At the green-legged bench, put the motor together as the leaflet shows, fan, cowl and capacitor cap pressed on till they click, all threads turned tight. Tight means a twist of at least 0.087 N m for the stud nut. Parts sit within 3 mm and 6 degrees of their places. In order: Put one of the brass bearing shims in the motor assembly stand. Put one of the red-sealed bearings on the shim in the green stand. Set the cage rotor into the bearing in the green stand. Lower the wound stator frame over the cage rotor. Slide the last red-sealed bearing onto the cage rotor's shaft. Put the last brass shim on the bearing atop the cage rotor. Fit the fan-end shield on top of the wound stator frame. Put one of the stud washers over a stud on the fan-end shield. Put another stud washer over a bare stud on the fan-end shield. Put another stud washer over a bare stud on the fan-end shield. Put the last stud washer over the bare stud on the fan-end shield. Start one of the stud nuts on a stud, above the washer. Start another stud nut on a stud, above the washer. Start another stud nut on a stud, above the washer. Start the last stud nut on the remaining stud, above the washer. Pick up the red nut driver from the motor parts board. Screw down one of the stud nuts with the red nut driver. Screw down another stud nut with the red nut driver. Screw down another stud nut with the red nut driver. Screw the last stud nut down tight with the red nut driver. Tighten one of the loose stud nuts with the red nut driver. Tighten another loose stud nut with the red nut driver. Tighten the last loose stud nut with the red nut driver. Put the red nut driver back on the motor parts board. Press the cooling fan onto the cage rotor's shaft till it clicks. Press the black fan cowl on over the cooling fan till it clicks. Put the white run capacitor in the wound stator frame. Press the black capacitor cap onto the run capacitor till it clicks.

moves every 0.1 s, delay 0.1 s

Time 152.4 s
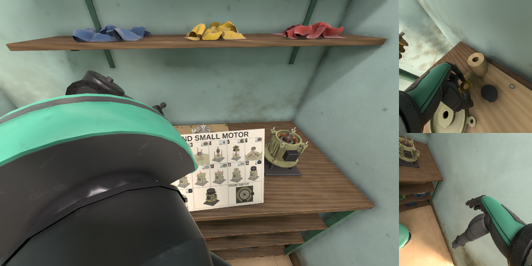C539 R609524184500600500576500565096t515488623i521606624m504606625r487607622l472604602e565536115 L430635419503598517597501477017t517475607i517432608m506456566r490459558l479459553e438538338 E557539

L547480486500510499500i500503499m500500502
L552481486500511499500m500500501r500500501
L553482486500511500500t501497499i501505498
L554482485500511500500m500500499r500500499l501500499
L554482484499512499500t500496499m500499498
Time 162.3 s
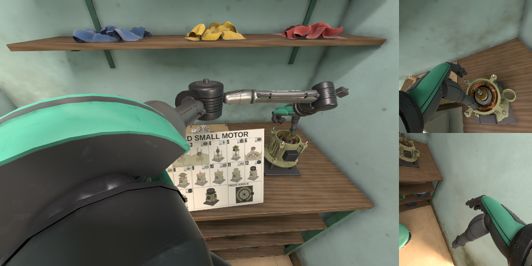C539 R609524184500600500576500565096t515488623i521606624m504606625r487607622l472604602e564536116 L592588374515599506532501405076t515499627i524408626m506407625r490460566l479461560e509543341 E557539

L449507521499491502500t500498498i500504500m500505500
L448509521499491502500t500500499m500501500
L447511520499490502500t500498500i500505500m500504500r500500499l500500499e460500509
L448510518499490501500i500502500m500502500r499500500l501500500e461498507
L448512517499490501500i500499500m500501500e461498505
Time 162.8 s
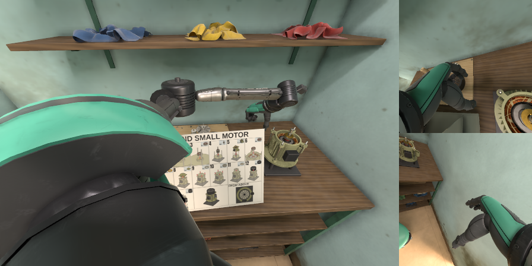C539 R609524184500600500576500565096t515488623i521606624m504606625r487607622l472604602e564536115 L569591383512599507545501411067t516496624i524414625m506413625r490460566l479461560e489544347 E557539

L447514516499491502500t500494500i500501500m500502500r500500499l500500499
L447514516498491502500t499499500i500501500m500501500r501500500l499500500
L447514515498490502500t500501500i500501500l500500501
L447514514499490502500t500496500i500503500m500502500r500500499l501500500
L447515512499490502500t500499500i500499500m500499500r499500500l501500500
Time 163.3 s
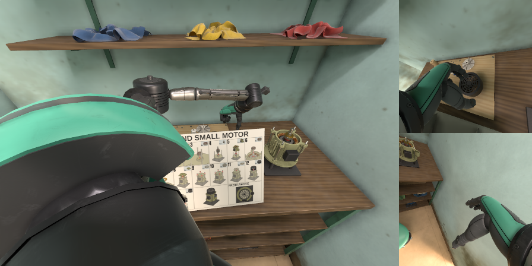C539 R609524184500600500576500565096t515488623i521606624m504606625r487607622l472604602e565535116 L539598392509599507561500421062t515493625i524416625m506416625r491460566l478461560e469543348 E557539

L447515511499490501500i500501500m500501500
L447515511499490501500i500498500m500499500r500500501
L446515510498490502500i500499500
L446515509498490502500
L446515507498490501500
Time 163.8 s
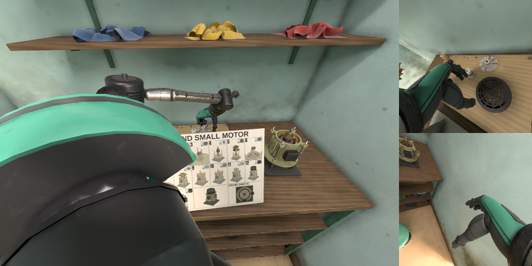C539 R609524184500600500576500565096t515488623i521606624m504606625r487607622l472604602e565535116 L512606397505600506574500433061t515491625i524416625m506416625r490460566l479461559e453540345 E557539

L446514506499490501500
L446515505499490501500
L446515504499490501500
L445515503498490501500
L445515503498490501500
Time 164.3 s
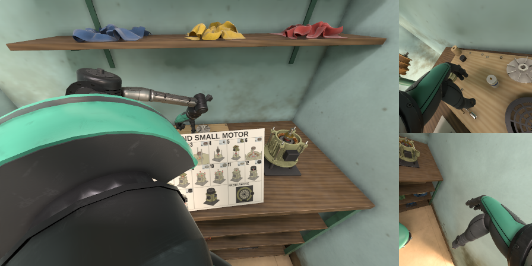C539 R609524184500600500576500565096t515488623i521606624m504606625r487607622l472604602e565535116 L484614400503600505585500447061t515491625i524415625m506416625r490460566l479461559e440535340 E557539

L446515501498489501500
L446515500499489501500
L447515499499490501500e486494490
L449514499498491501500
L455512497498492501500
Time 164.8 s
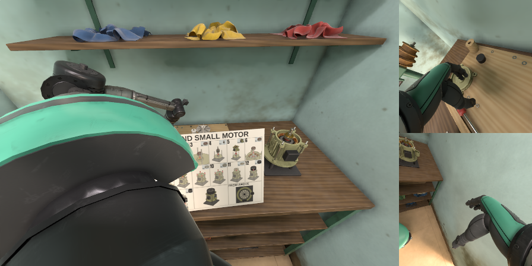C539 R609524184500600500576500565096t515488623i521606624m504606625r487607622l472604602e565535116 L459621400501600503592500461061t515491625i524415625m506416625r490460566l479461559e432530334 E557539

L459511496499493501500
L466509497499493501500
L473507498499494500500
L480506498499496500500
L484504499500497500500
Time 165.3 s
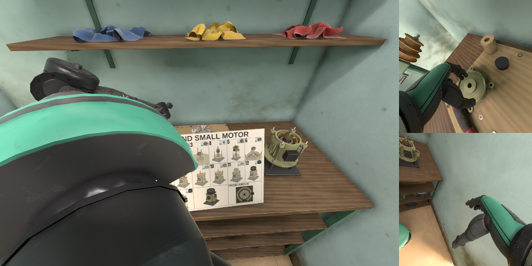C539 R609524184500600500576500565096t515488623i521606624m504606625r487607622l472604602e565536116 L439627399500600500596500473061t515491625i524415625m506416625r490460566l479461559e429529332 E557539

L490503499
L493501499
hold
hold
L500500500
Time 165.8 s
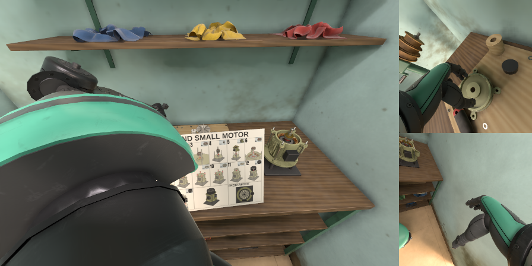C539 R609524184500600500576500565096t515488623i521606624m504606625r487607622l472604602e565536116 L434628398500600501597500476061t515491625i524415625m506416625r490460566l479461559e428528331 E557539

hold
L500501500
L501507500499499501500
L502513501499498501500
L502516501
L501513501
L500509500
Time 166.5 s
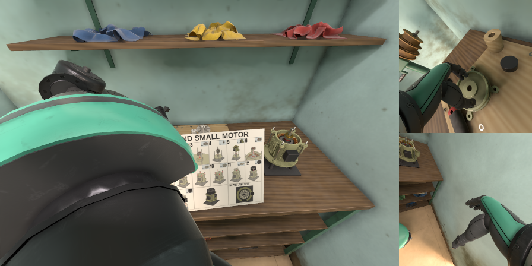C539 R609524184500600500576500565096t515488623i521606624m504606625r487607622l472604602e564536115 L434633399499600500597500478061t515491625i524415625m506416625r490460566l479461559e431531333 E557539

L500506499
hold
hold
Lt500498500i500502500m500501500
Lt500494500i500504500m500503500r500500497l500500498
Lt500490499i500505500m500505499
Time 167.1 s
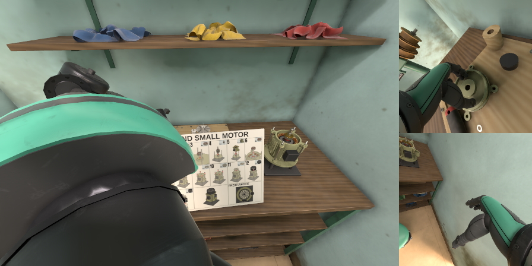C539 R609524184500600500576500565096t515488623i521606624m504606625r487607622l472604602e565536116 L434635399500600500597500478061t515491625i524416625m506416625r490460566l479461559e432532335 E557539

Lt501478497i499510499m500511498r500500497l501500497
Lt502467492i499517497m500518496r500500497
L499501501t503468491i499518497m500518496r500500497l501499497
Lt503468490i499518496m500518495r500500497
Lt503467490r500500497l500500498
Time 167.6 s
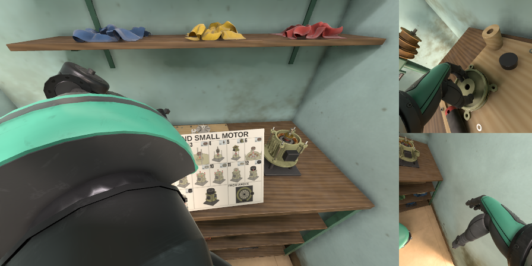C539 R609524184500600500576500565096t515488623i521606624m504606625r487607622l472604602e564536116 L434635399500600500597500477040t515480624i524425625m506425624r490460561l479461556e432532335 E557539

L499501501t503467489r500499497l500500498
Li498516497l500500498
Ll500499498
Lr499499498
hold
L500499501
L500494501r500498499l500499499
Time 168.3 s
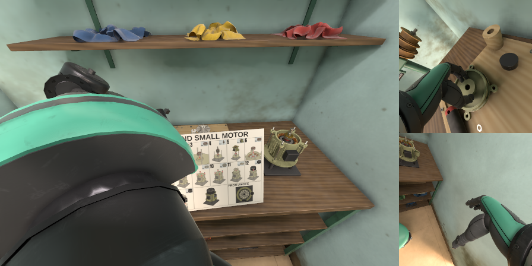C539 R609524184500600500576500565096t515488623i521606624m504606625r487607622l472604602e564536116 L434635399500600500597500478039t516480624i525426625m506426624r490459557l479459552e432532335 E557539

L501488501
L507478501500502500500
L515471501500505500500
L530468503500509500500
L543472504500512500500
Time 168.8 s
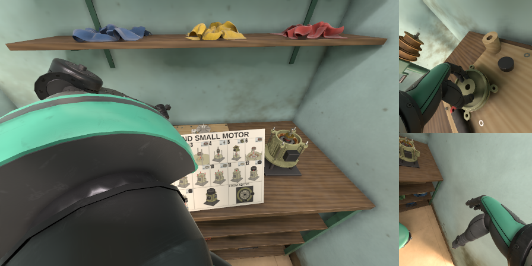C539 R609524184500600500576500565096t515488623i521606624m504606625r487607622l472604602e565535115 L437628399500600499597500475039t516480624i525426625m506425624r490457556l478458551e430529332 E557539

L553476504500515500500
L556480504500516500500
L557480503500516500500
L557480501500516499500
L556480499500516499500
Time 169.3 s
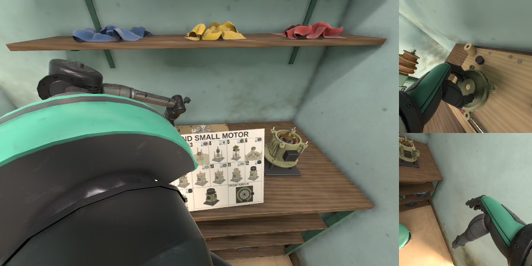C539 R609524184500600500576500565096t515488623i521606624m504606625r487607622l472604602e565535115 L462616401499600500587501452039t516480624i525426625m506425624r490457556l478458551e432530334 E557539

L556480498500516499500
L557480497501516500500
L557480497501516500500t503467489i497517496
L557481495500516500500
L556480494500516499500
